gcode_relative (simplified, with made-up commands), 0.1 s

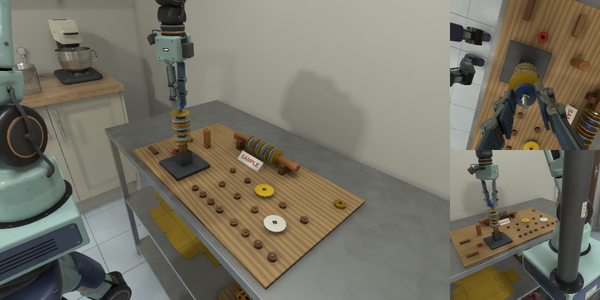R 444 121 249, 0 1 -100, 84 55 0, 30. Base. Camera 92 -548 510, 54 68 -50, 79 -62 1

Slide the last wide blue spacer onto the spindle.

G91 G1 X0.4 Y-0.1 Z-4.2 A0.0 B0.0 C0.0 S20.6
